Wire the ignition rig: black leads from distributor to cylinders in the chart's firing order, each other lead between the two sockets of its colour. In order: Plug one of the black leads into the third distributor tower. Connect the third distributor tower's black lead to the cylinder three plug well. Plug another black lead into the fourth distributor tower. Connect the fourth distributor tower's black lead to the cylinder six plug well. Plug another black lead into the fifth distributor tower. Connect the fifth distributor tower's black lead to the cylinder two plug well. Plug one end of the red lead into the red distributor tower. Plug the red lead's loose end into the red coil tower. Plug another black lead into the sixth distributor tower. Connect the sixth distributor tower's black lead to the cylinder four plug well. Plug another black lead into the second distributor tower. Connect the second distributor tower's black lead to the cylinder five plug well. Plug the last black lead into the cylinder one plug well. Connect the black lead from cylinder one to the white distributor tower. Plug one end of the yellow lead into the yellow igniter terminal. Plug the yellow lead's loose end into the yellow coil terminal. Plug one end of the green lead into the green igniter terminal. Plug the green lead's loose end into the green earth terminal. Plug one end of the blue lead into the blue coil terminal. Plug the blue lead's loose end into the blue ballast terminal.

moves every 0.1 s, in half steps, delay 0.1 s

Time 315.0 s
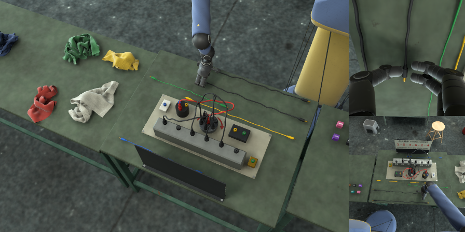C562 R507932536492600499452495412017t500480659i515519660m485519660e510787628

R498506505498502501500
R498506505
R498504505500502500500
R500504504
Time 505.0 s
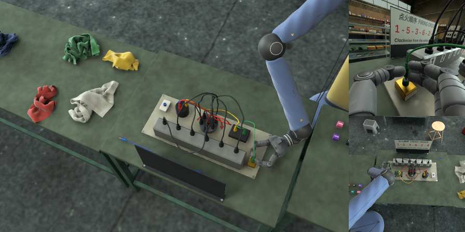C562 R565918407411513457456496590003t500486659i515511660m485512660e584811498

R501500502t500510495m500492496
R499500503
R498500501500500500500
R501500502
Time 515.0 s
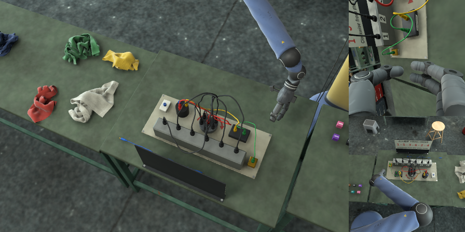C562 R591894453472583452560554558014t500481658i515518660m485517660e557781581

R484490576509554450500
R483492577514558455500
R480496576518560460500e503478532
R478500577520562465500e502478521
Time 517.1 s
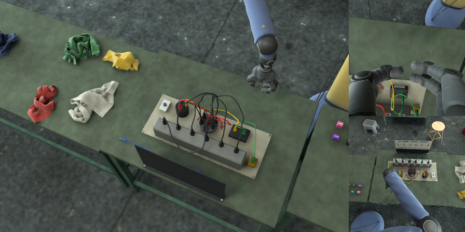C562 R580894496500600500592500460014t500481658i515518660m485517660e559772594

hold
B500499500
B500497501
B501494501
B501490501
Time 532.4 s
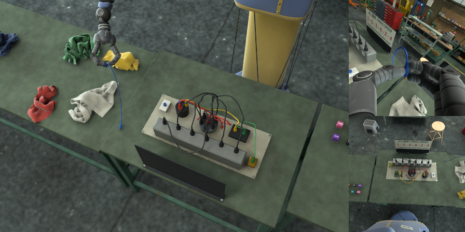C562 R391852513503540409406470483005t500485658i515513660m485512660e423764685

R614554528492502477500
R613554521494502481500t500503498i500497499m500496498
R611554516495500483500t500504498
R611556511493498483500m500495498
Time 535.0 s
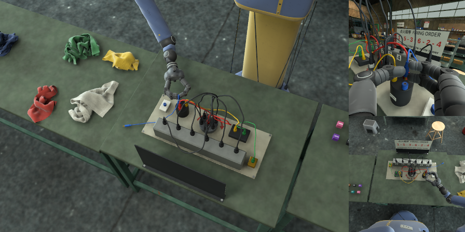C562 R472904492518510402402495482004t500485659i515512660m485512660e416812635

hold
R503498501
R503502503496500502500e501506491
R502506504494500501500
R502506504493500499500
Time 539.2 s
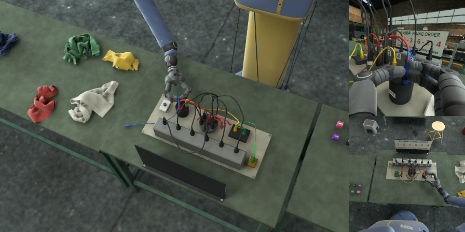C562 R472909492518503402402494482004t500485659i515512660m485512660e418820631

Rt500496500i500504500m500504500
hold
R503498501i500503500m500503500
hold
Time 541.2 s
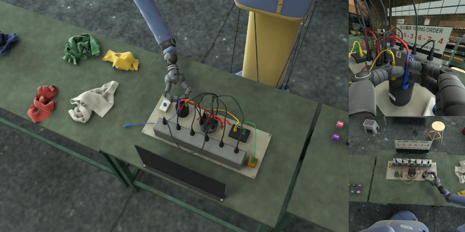C562 R472907490517514402402494482008t500482659i515511661m485515660e416814633

Rt500511494i500493495m500491496
Rt500512493i500491494m500491495
Rt500513493i500490494m500490495
Rt500513493i500489494m500490495
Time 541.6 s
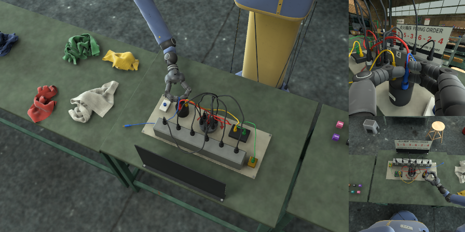C562 R472907490517514402402494482004t500485657i515510659m485513659e416814632

hold
hold
R502506504
R502514506
R502522506t500514492i500488494m500489494
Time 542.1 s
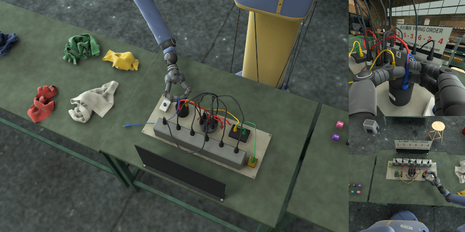C562 R472908490517513402402494482003t500485658i515510659m485512659e416814632

R503526503t500515491i500487493m500487493
R503528503t500517489i500485492m500486492
R502532504t500518489m500485492
R502532504
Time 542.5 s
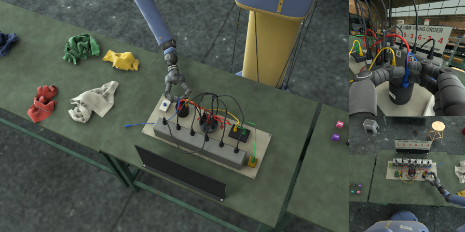C562 R472909490517513402402494482003t500486657i515510659m485512659e416815632

R502530504
R502518504
R502506504
R503504503
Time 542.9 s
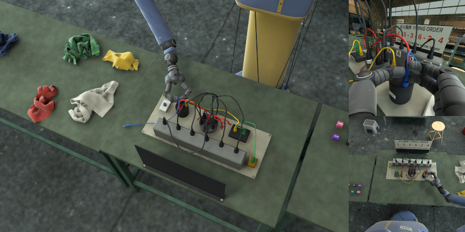C562 R472909490517514402402494482003t500486657i515510659m485512659e416815633

hold
hold
R503502503
R503500503e498496496
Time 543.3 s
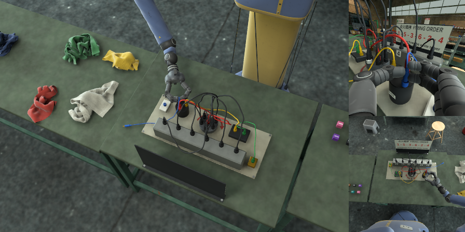C562 R472908490517514402402494482003t500486657i515510659m485512659e416815633

R503498503
R503496503
hold
Ri500484491
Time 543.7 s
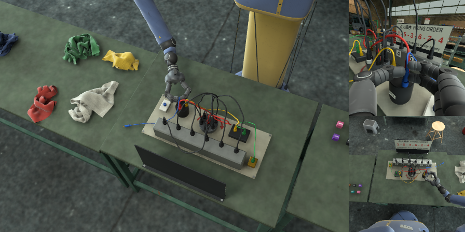C562 R472908490517514402402494482003t500486658i515510659m485512660e416814632

hold
hold
R503502503
R503506503
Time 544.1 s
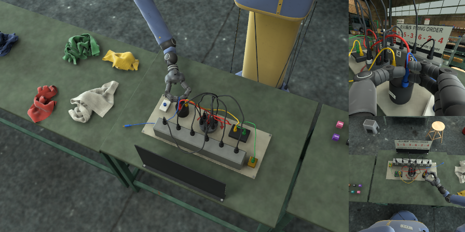C562 R472908490517513402402494482003t500486658i515510659m485512660e416814632

Rt500513492i500489494m500489494
R503502503t500503498i500500498m500498498
Rt500496500i500507500m500504500
R502500504t500495501i500507500m500505500
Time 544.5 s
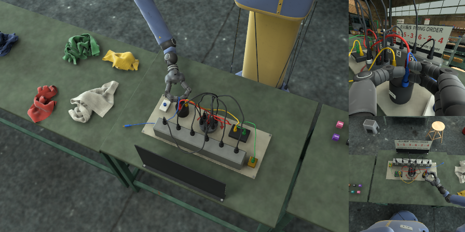C562 R472908490517513402402494482006t500485658i515512659m485514660e416814632

R500496511t500495501i500507501m500505500
R501490517i500504501
R499486529t500499500i500501500m500501500
R497486534
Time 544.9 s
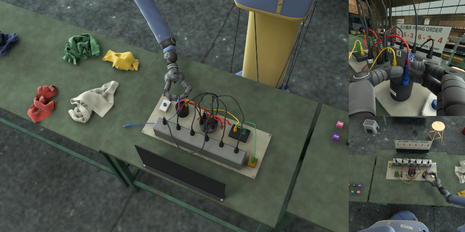C562 R472907494517514402402494482016t500480659i515518660m485518660e416812636

R499492524t500501500i500499500
hold
R502498499
hold
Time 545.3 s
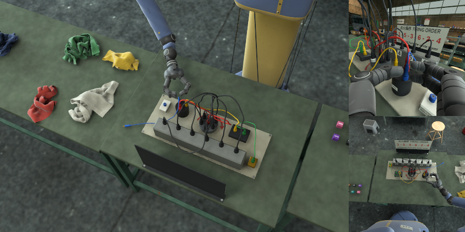C562 R471907497517514402402494482015t500481659i515518660m485518660e416811638

R499496503
R488492518
R474488531502500504500
R453486533508498514500e490448537
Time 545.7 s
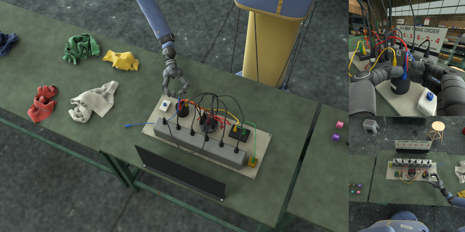C562 R468906500517514402402493482014t500481659i515518660m485518660e415808641

R434486528514496527500e487430542
R421486514522492541500
R416488501527488549500
R419490493531486552500
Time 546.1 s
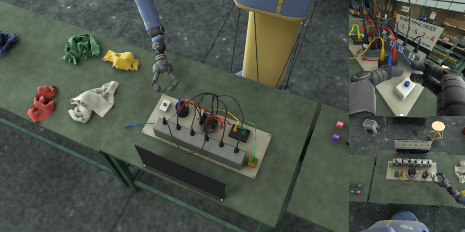C562 R451904503515533407408469474014t500481659i515518660m485518660e413792651

R419492489531484552500
R425494482534480549500
R429496476536478548500
R436502471537476545500
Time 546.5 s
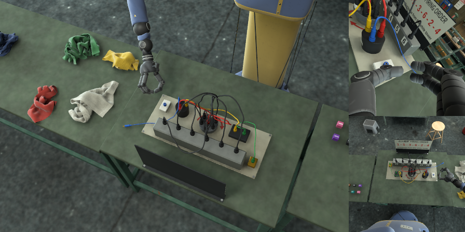C562 R433904500510558420430446452014t500481659i515518660m485518660e412784653

R440506467538476543500e487488443
R446508460541474539500e485494417
R450510454542474537500e484494396
R457518449543474534500
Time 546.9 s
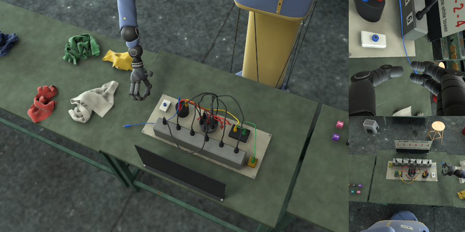C562 R420908492503580441459447426014t500481659i515518660m485518660e409782637

R459520444542472532500
R462522440543470530500
R463524439546470526500e513530336
R466530441544472522500e525552339
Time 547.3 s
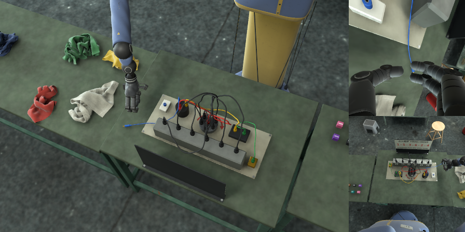C562 R409913480495595468488467406014t500481659i515518660m485518660e409784607

R471540443541474520500e537560345
R476548449533478516500e544568362
R484560457526484511500
R490560472516492506500
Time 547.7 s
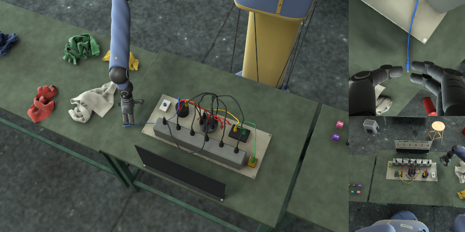C562 R402924470489599491507492401014t500481659i515518660m485518660e417796579

R497550482507496506500
R499532494
hold
hold
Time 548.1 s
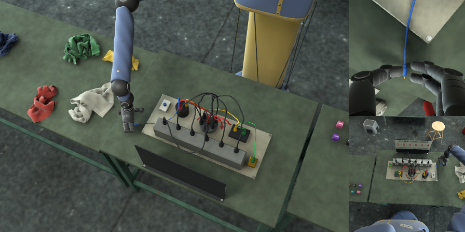C562 R401931467487599494509495401014t500481659i515518660m485518660e420800572

hold
hold
hold
R501502502
R499506503500502500500
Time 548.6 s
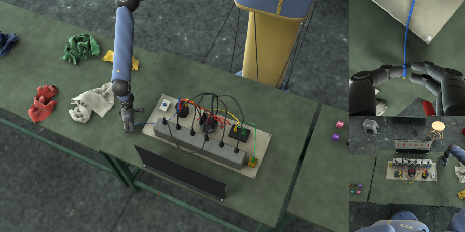C562 R401932467486599494509495401014t500481659i515518660m485518660e421800572

R498506505
R497504503
R496504502
R496504500
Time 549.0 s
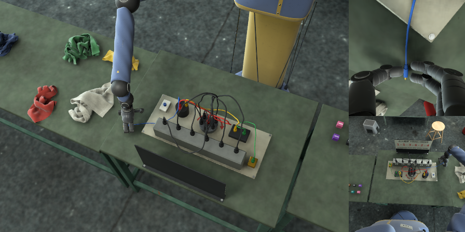C562 R400934468487599494508495400014t500481659i515518660m485518660e421801571

R496504500
R496502500
R496502500
R496504500
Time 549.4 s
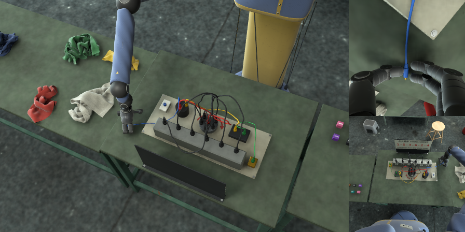C562 R398936468487599494508495400014t500481659i515518660m485518660e421802571

R496504502
R503496501
hold
Ri500501501
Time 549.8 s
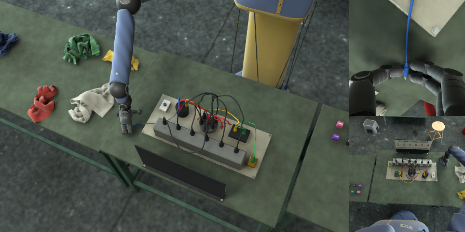C562 R398936467487599494508495400014t500481659i515517660m485518660e422802570

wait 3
R503498503
Ri500501501
R503500501
hold
hold
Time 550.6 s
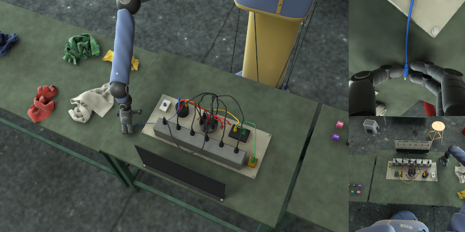C562 R398936467487599494508495400014t500481659i515517659m485518660e422802570

Rt500504500i500497501m500496500
R503498503t500505500i500496501m500495500
hold
Rt500498500i500496501m500495500
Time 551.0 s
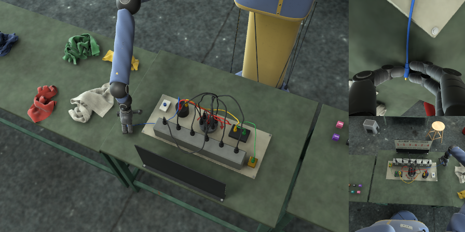C562 R398936468487599494508495400006t500485658i515514659m485514660e422802571

R503498501i500496501m500495500
Ri500496500m500501500
Ri500499500m500502500
Rt500504498i500499499m500498499
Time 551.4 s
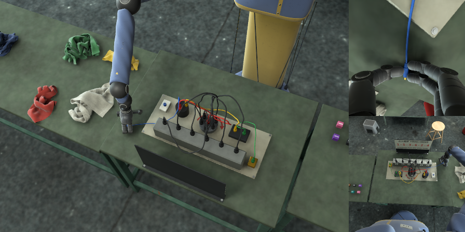C562 R398936467487599494508495400007t500482659i515510659m485513660e422802570

hold
hold
R504476505495502498500
R506454508490504496500t500503499i500498500
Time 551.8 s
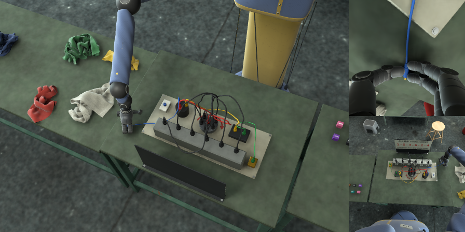C562 R398935468487599493508494401005t500483658i515511659m485511660e421802573

R508432518482506494500
R517424530476508490500
R523430544472514486500
R532444554468518481500e471480636
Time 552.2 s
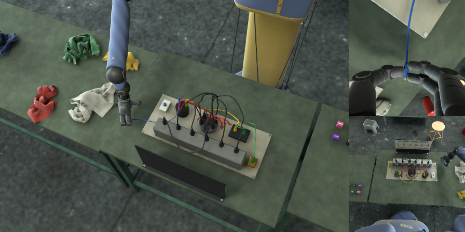C562 R401920473492597477500477403005t500484658i515511660m485511660e413796595

R537452562465520480500
R542456569464522476500
R546462574464522472500
R550464577461524469500
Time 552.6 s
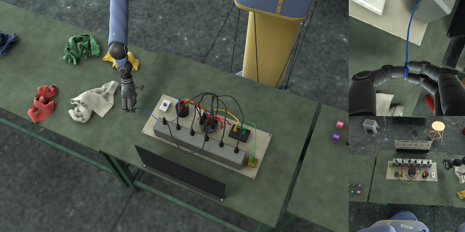C562 R409911487502589454479455413005t500484658i515511660m485511660e410792628

R554466577458526463500
R559472573459526459500
R561480563460526456500
R565492551463524453500
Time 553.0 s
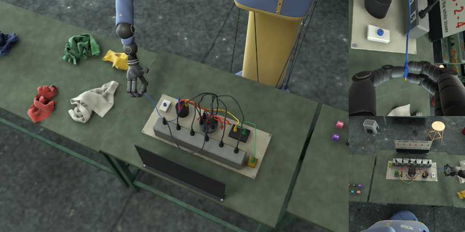C562 R422905502512570429448444436005t500484658i515511660m485511660e413785655

R567502541466524449500t500503499i500497498m500497499
R567510530467522447500
R569516519468520446500
R569522508469518443500e504564472
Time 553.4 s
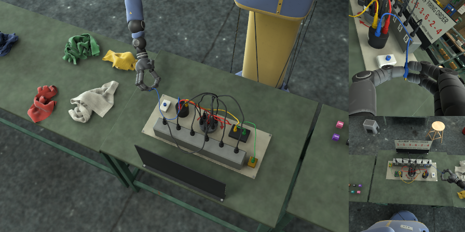C562 R436906508521545413419458459005t500484659i515510659m485511660e415789661

R566524492469514443500
R553526471474510448500
R541528454480508452500
R528522449484506463500
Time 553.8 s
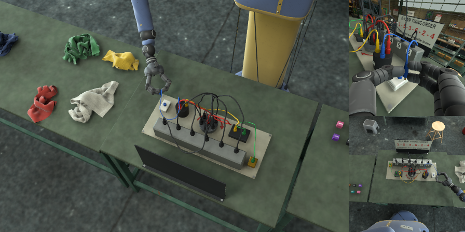C562 R447911502525519405405487472005t500484659i515511659m485511660e417807651

R521516456489504474500
R511508476495502487500
R506498493497500497500
hold
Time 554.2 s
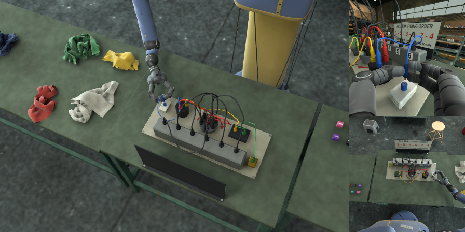C562 R450913495526511404404497473005t500484659i515510659m485511660e419816646

hold
R502498499
R502502499
R503504501
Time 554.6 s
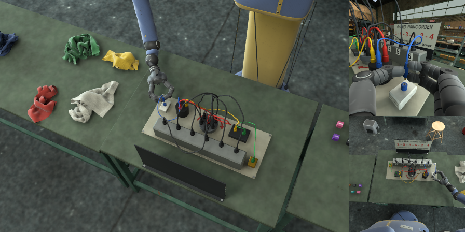C562 R450914495526511404404497473005t500484659i515510659m485511660e419816646

R503504503501500502500
R503504503
R503504503501500502500
R503506503
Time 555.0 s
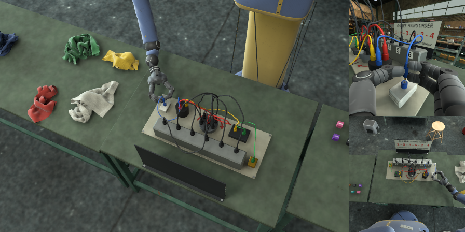C562 R450915496526511404404497473005t500484659i515510659m485511660e419817646

R503506503501500502500
R503504501
R504504498
R504502498
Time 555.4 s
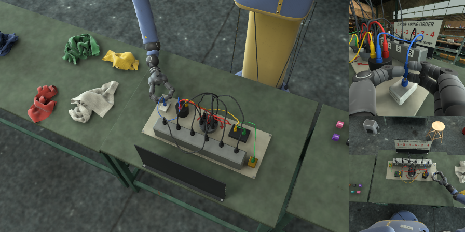C562 R450917496526512404404496473005t500484659i515510659m485511660e419818645

R503500497
R503500497e500504489
R505502496
R505502496
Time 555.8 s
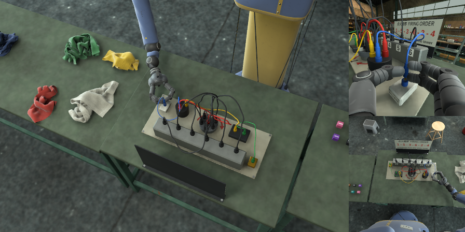C562 R450918495526512404404496473005t500484659i515510659m485511660e419819644

R503496501
hold
hold
Rt500505498i500496498m500497499
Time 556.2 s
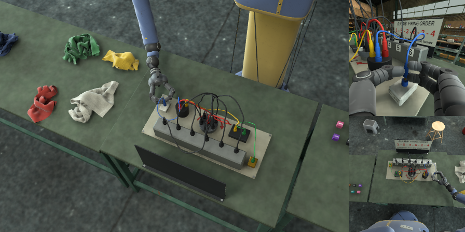C562 R450918495526512404404496473005t500484659i515510659m485511660e419818644

hold
Ri500495497m500496498
Rt500506497m500495498
R503498501
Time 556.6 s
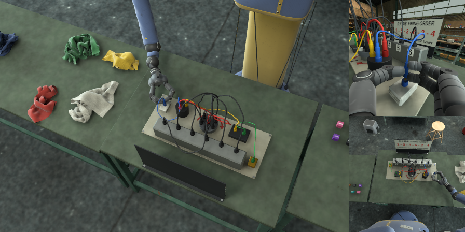C562 R450918495526512404404496473004t500484659i515511660m485511660e419818644

R503500503t500507497i500494497
R503502503t500507496i500493496m500494497
hold
R503504501
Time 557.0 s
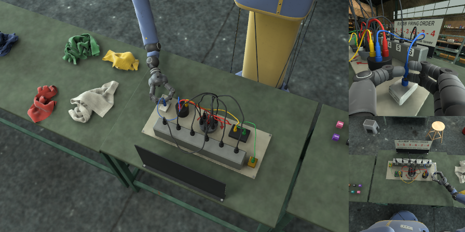C562 R450918495526512404404496473004t500485659i515511660m485511661e419819644

R503506501t500508496i500492496m500493496
hold
R503504503
R503506503
